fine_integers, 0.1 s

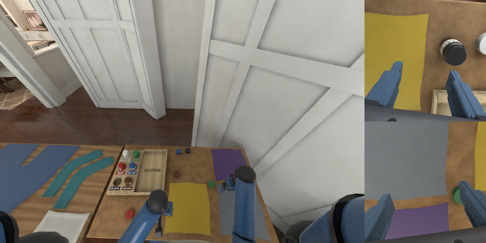R 338 -284 117, 0 0 -100, 0 100 0, 94. L 253 87 109, 0 0 -100, 18 98 0, 64. Base. Camera 135 1 874, 71 -3 -71, -4 -100 0
33807,-28407,11713,6,-31403,24,9400,25290,8741,10929,-2891,-31254,-28,6392,0,0,0

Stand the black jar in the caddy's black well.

33670,-28579,11711,5,-31413,8,9400,25163,8563,10998,-2892,-31276,-49,6392,-66,2668,806
